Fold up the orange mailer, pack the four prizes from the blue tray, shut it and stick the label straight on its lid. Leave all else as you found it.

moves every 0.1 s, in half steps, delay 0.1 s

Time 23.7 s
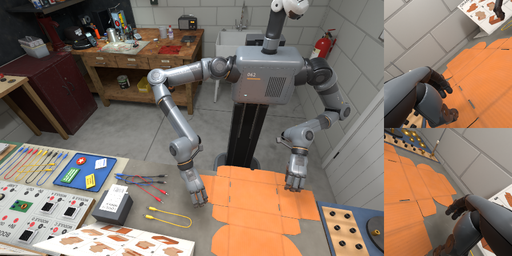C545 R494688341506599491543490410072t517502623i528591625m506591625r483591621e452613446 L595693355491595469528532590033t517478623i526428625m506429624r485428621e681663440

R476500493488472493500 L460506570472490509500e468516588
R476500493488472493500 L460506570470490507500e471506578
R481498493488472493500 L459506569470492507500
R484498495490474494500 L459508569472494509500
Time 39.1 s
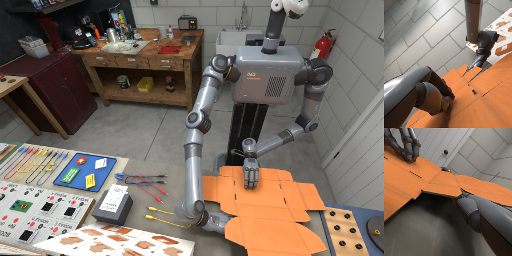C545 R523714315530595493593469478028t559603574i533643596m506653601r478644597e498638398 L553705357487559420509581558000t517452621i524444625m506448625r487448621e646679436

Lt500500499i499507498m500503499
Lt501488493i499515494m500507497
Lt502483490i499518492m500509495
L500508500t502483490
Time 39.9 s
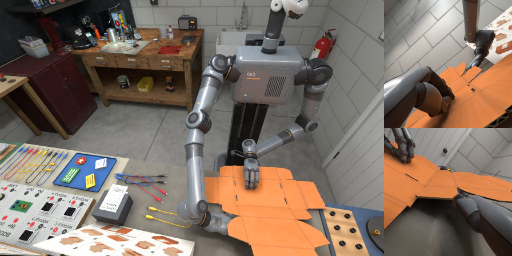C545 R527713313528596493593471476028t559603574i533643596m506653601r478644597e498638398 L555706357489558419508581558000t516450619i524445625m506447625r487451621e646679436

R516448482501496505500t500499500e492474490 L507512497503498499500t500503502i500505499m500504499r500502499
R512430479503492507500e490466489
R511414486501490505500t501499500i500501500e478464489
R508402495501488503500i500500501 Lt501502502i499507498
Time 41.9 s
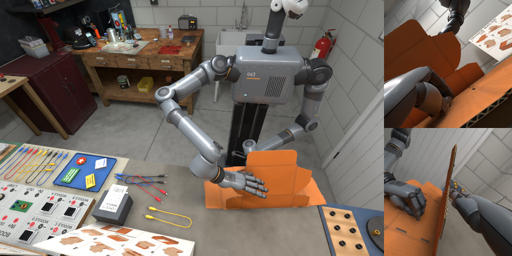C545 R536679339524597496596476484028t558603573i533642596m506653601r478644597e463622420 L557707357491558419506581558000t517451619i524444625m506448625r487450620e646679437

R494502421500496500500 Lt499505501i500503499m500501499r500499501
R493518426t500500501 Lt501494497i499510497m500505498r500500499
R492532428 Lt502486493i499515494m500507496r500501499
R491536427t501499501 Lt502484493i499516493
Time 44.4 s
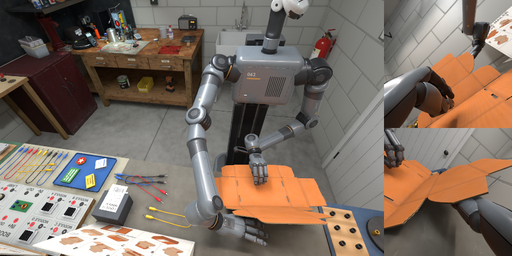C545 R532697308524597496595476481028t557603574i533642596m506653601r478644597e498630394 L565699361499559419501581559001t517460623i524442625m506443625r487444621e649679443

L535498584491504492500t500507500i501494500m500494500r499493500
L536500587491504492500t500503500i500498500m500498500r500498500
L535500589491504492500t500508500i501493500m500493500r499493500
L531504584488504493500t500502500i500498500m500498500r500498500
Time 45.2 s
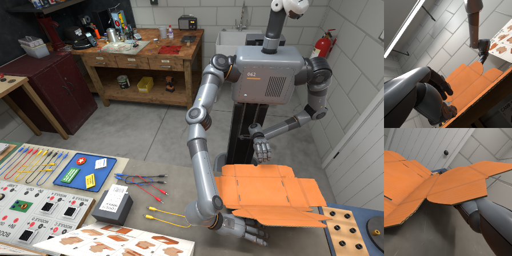C545 R532697308524597496595476481028t559603574i533642596m506653601r478644597e498630394 L577701392501540408510591540026t517474623i525432624m506432625r485432621e663674454

L500532481479500499500
L500514469
L500504465
L499504467500500500500
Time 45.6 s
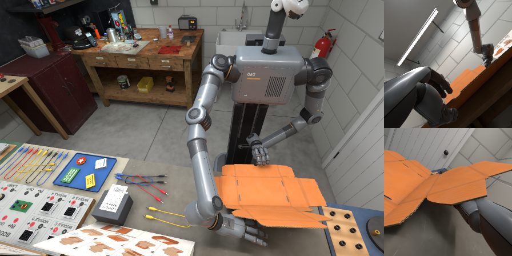C545 R532697307524597496595476481028t559603574i533642596m506653601r478644597e498630394 L577708388501525403510596525033t517478623i526429624m506428625r485428621e657677449

L499502478
hold
hold
Lt500497500i500502500m500503500r500502500
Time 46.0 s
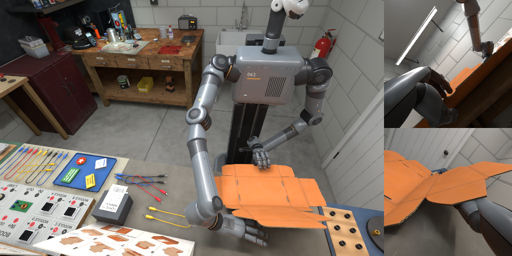C545 R532697307524597496595476481028t559603574i533642596m506653601r478644597e498630394 L577708384501525403510596525033t517478623i526429624m506428625r485428621e656677447

Lt500495500i500504500m500506500r500504500
Li500504500
Lt500496500i500504500m500506500r500504500
Lt500497500i500504500m500506500r500504500
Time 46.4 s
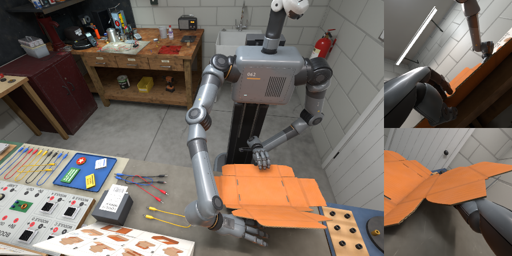C545 R532697307524597496595476481028t559603574i533642596m506653601r478644597e498630394 L577708384501525403510596525025t517474623i525432624m506433625r485432621e656677447

Lt500497500i500504500m500506500r500504500
Lt500497500i500504500m500506499r500504500
Lt500496500i500504500m500506499r500504500
Lt500496500i500504500m500505500r500504500
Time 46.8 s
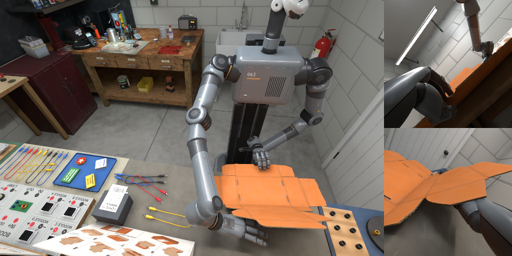C545 R532697307524597496595476481028t559603574i533642596m506653601r478644597e498630394 L577708384501525403510596525016t517471623i525437625m506440625r486436621e656677447

Lt500496500i500505500m500504500r500504500
Lt500496500i500505500m500504500r500504500
Lt500496500i500505500m500504500r500504500
Lt500496500i500505500r500504500
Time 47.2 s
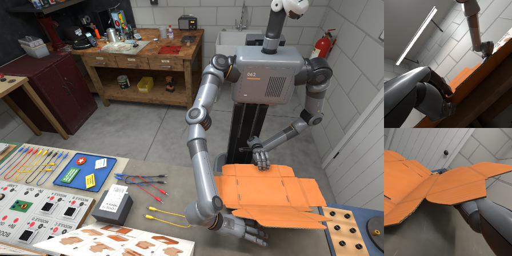C545 R532697307524597496595476481028t559603574i533642596m506653601r478644597e498630394 L577708384501525403510596525006t517466623i524442625m506446624r486441621e656677447

Lt500496500i500505500m500500499r500504500
Lt501494498i500503499m500502499r501507500
Lt502480492i499510495m500506497r501507500
Rt500499500 Lt504469484i499517491m500510495
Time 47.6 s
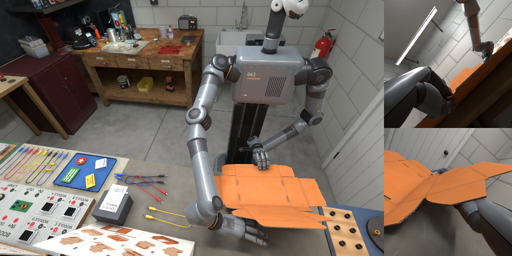C545 R532697307524597496595476481028t558603574i533642596m506653601r478644597e498630394 L577708384501525403510596525001t517464624i524446625m506447624r487447621e656677447

Lt505467482i498519490m500511494
Rt499500500 L500500500t505467483m500512495r500506497
Lm500512494
Rt499501500 L500500500500500500500
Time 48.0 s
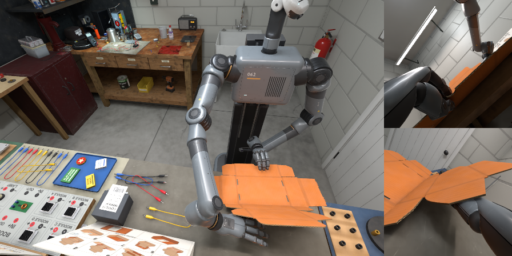C545 R532697308524597496595476481028t558603574i533642596m506653601r478644597e498630394 L577708384501524403510596524000t517461623i524447624m506448624r487450621e656677447

Rt501500500 Lm500511494
Rt501500500
hold
R499500502
R490500505499504502500t499500500 L494500499500506500500
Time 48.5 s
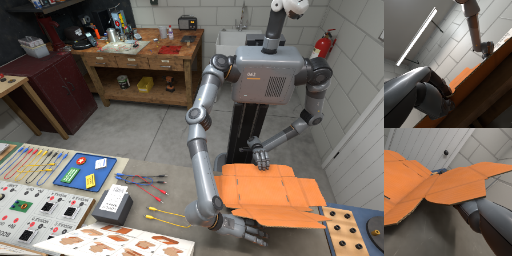C545 R532697307524597496595476481028t559603574i533642596m506653601r478644597e498630394 L577708384501524403511597524000t517461623i524447624m506448624r487450621e656677446

R478498510500508500500 L489500498500510500500
R469500512500508500500 L485500498502512501500
R470498510498506499500 L485500498502514501500
R472500511500506500500t499501500 L486500496500514500500
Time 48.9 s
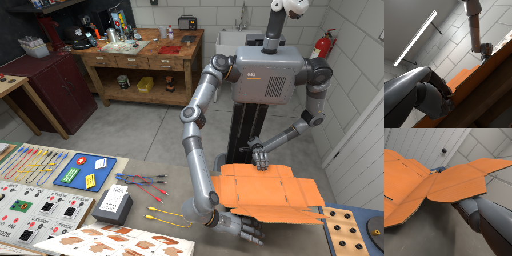C545 R528697309523597495594476477028t557603574i533642596m506653601r478644597e491631398 L575708384495524403512597523000t517461623i524447624m506449624r487451620e657677445

R472498511500508500500t501500500 L487500494502514501500
R472500511500508500500t500500501 L487500494502514501500r500503499
R473500510500506500500 L486500496502514501500
R482500506501504498500t500499500
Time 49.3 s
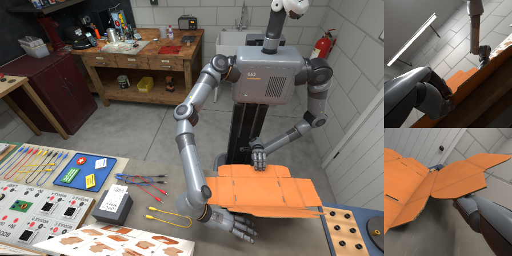C545 R522697311523597493593476472028t558603574i533642596m506653601r478644597e484632403 L572708383486524404514596522000t517462623i524447624m506449624r487452620e659676442

Rt499500500 L497500498
Rt500500499
Rt499501500 L500500500500502500500
Lr500505498
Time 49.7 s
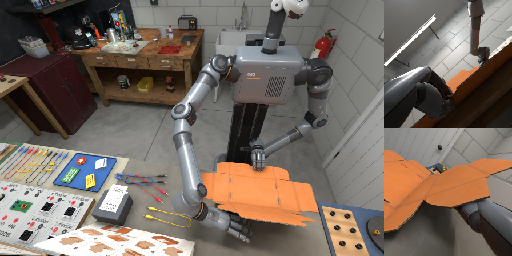C545 R520697312523597493592476470028t557603574i533642596m506653601r478644597e482632404 L570708383483524405515596522000t517462623i524447624m506449624r487451621e659676441

Rt500501500 L501500498
R502498501t501500500
Rt499500500
Rt496502500
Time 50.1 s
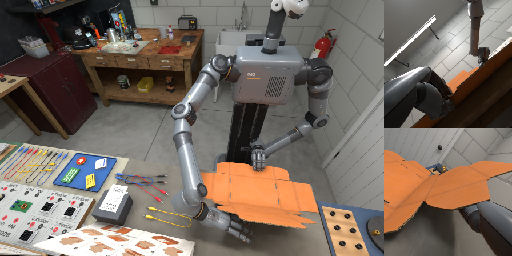C545 R520697312523597493592476470028t559603574i533642596m506653601r478644597e482632404 L570708383482524405515596522000t517462623i524447624m506449624r487451621e659676440

hold
hold
R510506483499494502500t501499500 L494500491
R520512470499490502500 L486502485t504474488i499513494m500508496r500504498
R521510477t503499500 L489502487t501491497i500505498m500503499r500501499
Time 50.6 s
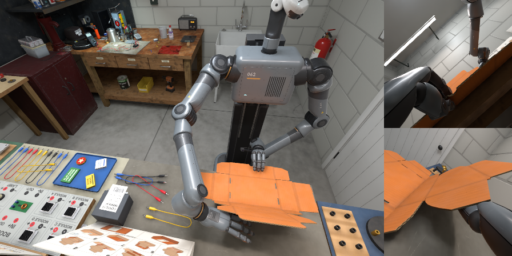C545 R520697311523597493593476472027t556604574i533642596m506653601r478644597e485632402 L570708382482524405515596521000t517462623i524447624m506449624r487451621e659676440

R507504492500498500500 Lt500501500i500499500m500499500r500499500
Rt501500500 Lt500501500i500499500m500499500r500499500
Rt499500500 Lt500501500i500498500m500498500r500498500
Rt500499500 Lt500501500i500498500m500497500r500497500
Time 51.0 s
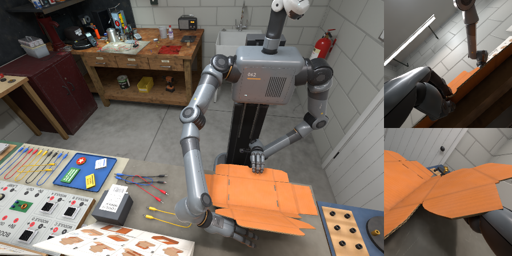C545 R523698308523597494594476475028t559603574i533642596m506653601r478644597e491631398 L569708380482524405515596522001t517464623i524446624m506447624r487450621e658676439

Rt499500500 Lt500505500i501494500m500492500r499492500
Lt500510499i501489500m500488500r499487500
Lt500508500i501491501r499490500
Lt500504500r499491500
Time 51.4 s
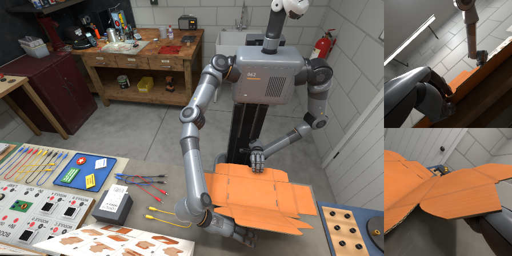C545 R523698308523597494594476475028t558603574i533642596m506653601r478644597e491631398 L568708380482524405515596522012t517469623i525440624m506440624r486442621e658676439

hold
Li500499500m500499500
L501500503
L502500520502498501500
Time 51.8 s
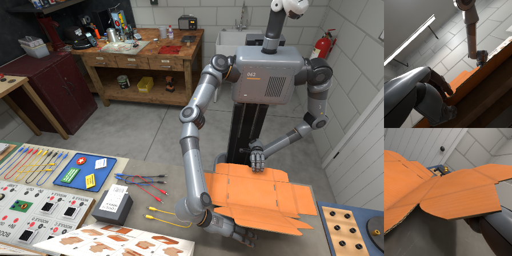C545 R523698308523597494594476475028t558603574i533642596m506653601r478644597e491631398 L568708380482524405515596522022t517473623i525434625m506434624r486433621e658676439

L507500539504496500500
L508500549504496500500
L508498545505496499500t500502500i500498500m500498500r500498500
Rt499501500 L510482530511498497500
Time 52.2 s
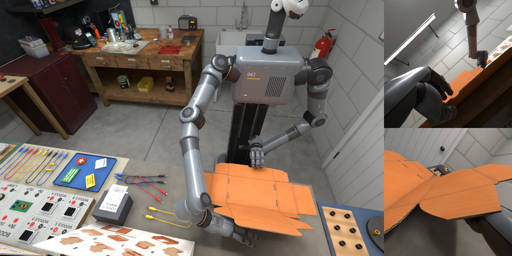C545 R523698308523597494594476475028t558603574i533642596m506653601r478644597e491631398 L570708387484527405514596525023t517473623i525434625m506434624r486433621e659676443

Rt501500500 L516464512518500497500t500503500i500497500m500497500r500497500
Rt500501500 L517456503523500497500t500503500i500497500m500497500r500497500
L520456498523500497500m500497500
Rt501500500 L532466482525504497500t500503500i500497500m500497500r500497500
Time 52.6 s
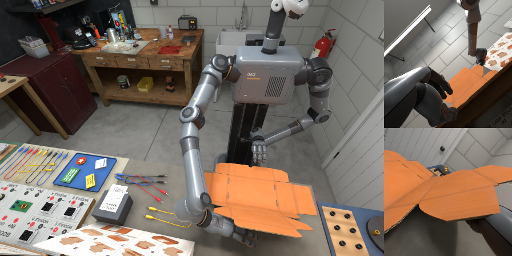C545 R523698308523597494594476475028t559603574i533642596m506653601r478644597e491631398 L572702391486539409516592537029t517476623i526431625m506431624r485430621e666673448

Rt498501500i500499501 L543478463530508497500t500503500m500497500
L550484453532510498500t500504500i500496500m500496500r500497500
Ri500501500 L551484451532508498500m500498500
Rt500500501 L551482451531508495500t500504500i500496500m500497500r500496500
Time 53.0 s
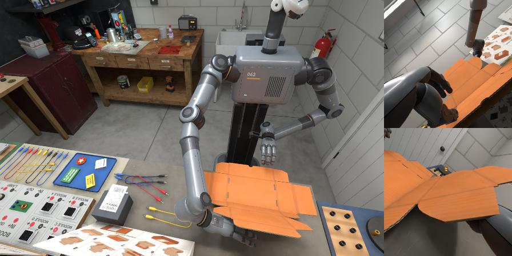C545 R523698308523597494594476475028t559603574i533642597m506653601r478644597e491631398 L581697385483558421521581555035t517479623i526427625m506427624r485427621e680664447

Rt501499500 L550482453531508495500
L550484453532508498500t500504500i500497500m500496500r500496500
Rt499500500 L549486450532510498500
R500500500t498501500i500499501 L544494447528512491500t500504500i500497500m500496500r500497500
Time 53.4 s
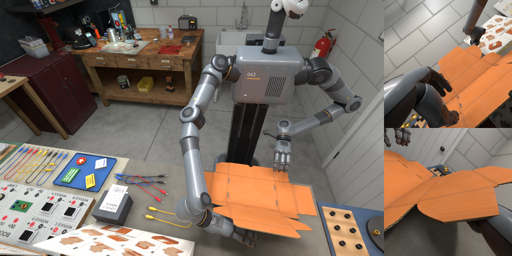C545 R523698308523597494594476475030t561602574i533643596m506653601r478644597e491631398 L592695375480576439527565571043t517483623i526423625m506424624r485423621e692651443

L539500447527512486500t500502500m500498500
Ri500499500 L535504446527512486500t500503500i500497500m500497500r500497500e524436444
Ri500500499 L535506446527514486500
Rt499500500 L539506444526514483500t500503500i500497500m500497500r500497500
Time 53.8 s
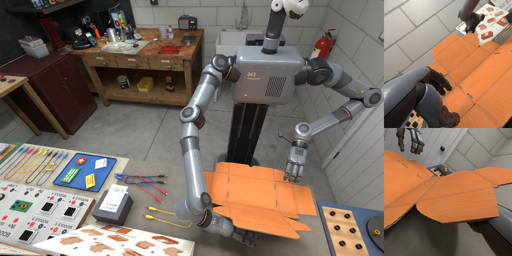C545 R523698308523597494594476475028t558603574i533642597m506653601r478644597e491631398 L600695364481589459539545580049t517486623i527420625m506420624r484420621e699637433

L539506444526514483500
L536506445528512484500t500504500i500496500m500497500r500497500
L536506445528512484500t500502500i500498500
L536506445528514484500t500504500i500497500m500497500r500497500
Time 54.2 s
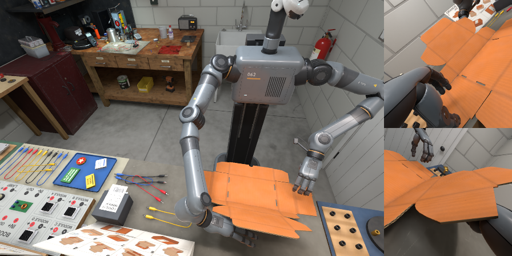C545 R523698308523597494594476475028t557603574i533642596m506653601r478644597e491631398 L609696352489597479552523582056t516489623i527417625m506417624r484417621e700622421

L535510449524512487500
L521524468516508493500i500498500r500498500
R502500501 L510536492507502497500
L503528502
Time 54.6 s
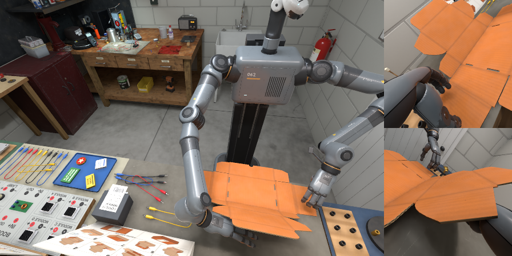C545 R523698308523597494594476475028t557603574i533642596m506653601r478644597e491631398 L615700342497600497560504580062t516493623i527414625m506414624r484414621e698614411

hold
hold
L497498501
R498500499 L496502500500502500500
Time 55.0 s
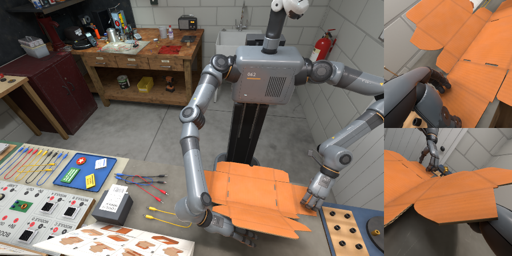C545 R523698308523597494594476475028t557603574i533642596m506653601r478644597e491631398 L616703343498600497560503580062t516493623i527414625m506414624r484414621e697617410

L495516497500506500500
L494528494500510500500
L498522496500508500500
L503522499t501496501
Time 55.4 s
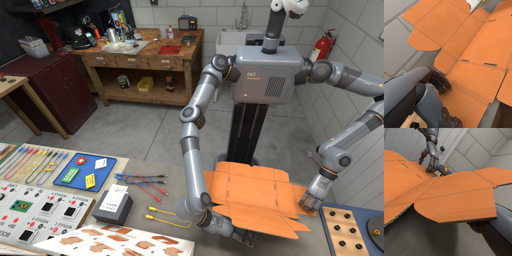C545 R523698308523597494594476475028t557603574i533642596m506653601r478644597e492631398 L614704342498600497564504577066t516496623i527414625m506414624r484414621e696618409

Lt501495501
R502502497
Lt501493501
Lt501492501
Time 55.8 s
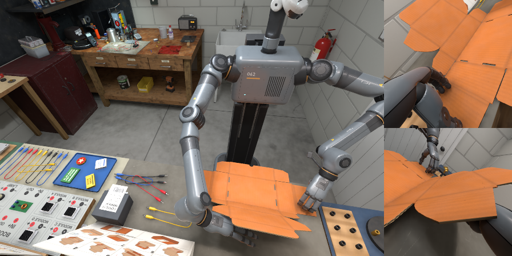C545 R523698309523597493594476475028t557603574i533642596m506653601r478644597e491631398 L614705342499600499565502576067t516497623i527414625m506414624r484414621e696617407

R500494500 Lt501493501i500501500m500501500
R493466515e448486525 Lt501490500i500504500m500502500
R488436532500498500500 Lt501486500i500506500m500503500
R493432543
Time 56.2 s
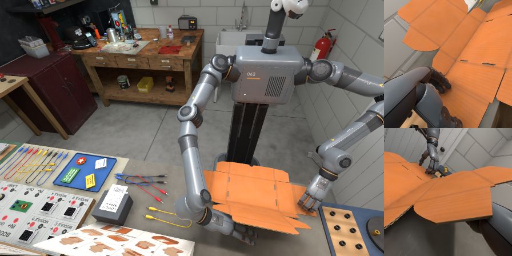C545 R522695310523597493594476475028t557603574i533642596m506653601r478644597e487630400 L614705342499600499565502576065t517496623i527415625m506414624r484414621e696617407

R504446544 Lt501487500i500503500m500502500
R511456539 Lt501490500i500499500m500500501
R511462537 Lt501493500m500499500
R511470544e460478535 Lt501494501i500498500m500498500
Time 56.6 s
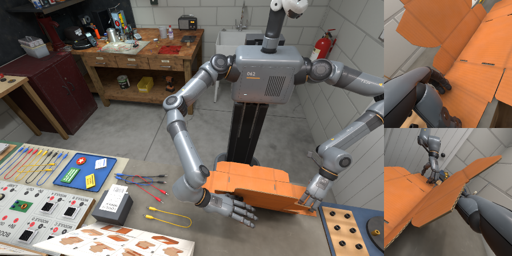C545 R522682320523597493594476476028t557603574i533642596m506653601r478644597e472625410 L614705342499600499565502576061t516495623i527418625m506416624r484414621e696617407

R512482554t501500500e460480543 Lt501494501i500498500
R515490560e463484546 Lt501495501i500498500
R515490560t500501500e467484548 Li500498500
R515500560503500499500t502500500e470484545
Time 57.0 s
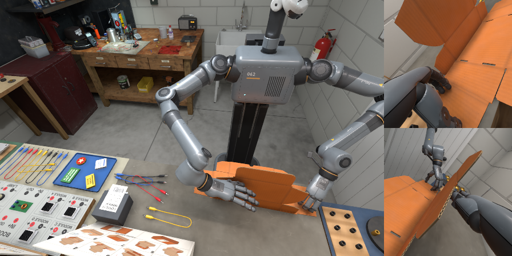C545 R525677332523597493594476476028t557603574i533642596m506653601r478644597e463621420 L614705342499600499565502576064t516496623i527417625m506415624r484414621e696617407

R516514559501502498500e474486543 Lt501495500
R515522560501504498500t503499500 L507522500t501494500
R513524559 Lt501493500i500501500
R512540561502506501500
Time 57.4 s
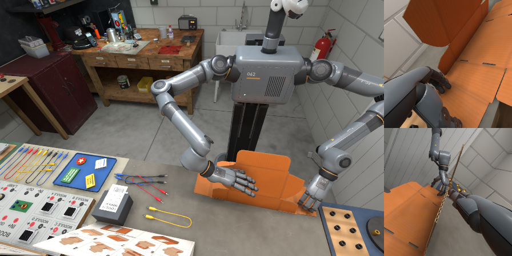C545 R528679346523597493593476474027t558604574i533642596m506653601r478644597e457618430 L614705342499600499565502576065t516497623i527415625m506415624r484414621e696617407

R512562566500512500500t503499500 Lt501494501i500500499
R509578547500514500500 Lt501495501i500499500
R501584517500512500500
R494576482500508500500t499500500 Lt501497500m500499500
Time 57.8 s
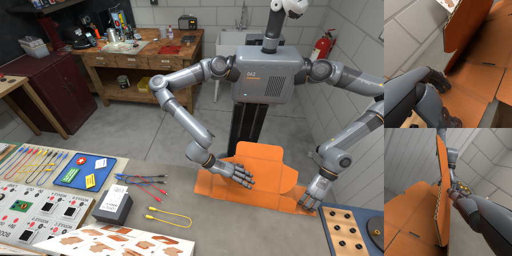C545 R530690359523597491591476466028t560603574i533642596m506653601r478644597e454618439 L614705342499600498565502576064t516495623i527415624m506414624r484414621e696617407

R491566457t501500500e520544470
R491556445t499500500e525542462 Lt501496501
R489550444e527538463 Lt501495501
R489544456501502503500 Lm500499501
